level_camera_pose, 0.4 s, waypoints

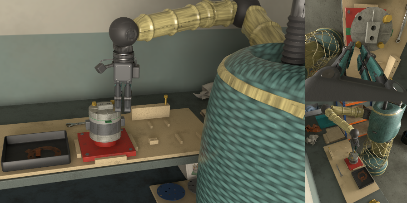R -78 463 1079, -1 100 0, -3 0 100, 19. Base. Camera 642, 1 38 92, 100 -3 0
R480616520499600500497500600019 B500500500

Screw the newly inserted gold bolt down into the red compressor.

R480616519499600500512500599005
